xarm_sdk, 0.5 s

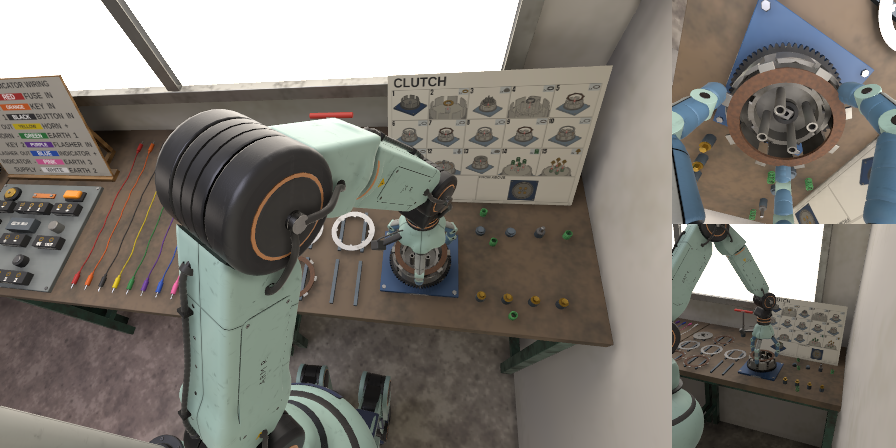R 343 -215 78, 0 0 -100, 100 0 0, 109, tips 0 -64 147, 54 29 147, -54 30 147. Base. Camera 21 -212 810, 45 23 -87, 15 -97 -18
arm.set_servo_cartesian([342.6, -214.9, 77.7, 180.0, 0.1, 89.9])
arm.set_gripper_position(653)
arm.move_thumb(0.0, -64.1, 146.6)
arm.move_index(54.0, 29.3, 146.8)
arm.move_middle(-54.4, 30.2, 146.8)
base.move(0.0, 0.0, 0.0)

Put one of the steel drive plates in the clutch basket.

arm.set_servo_cartesian([342.6, -214.9, 77.8, 180.0, 0.1, 89.9])
arm.set_gripper_position(715)
arm.move_thumb(0.0, -68.5, 146.7)
arm.move_index(58.9, 33.4, 146.9)
arm.move_middle(-58.4, 32.8, 147.1)
base.move(0.0, -0.1, 0.0)
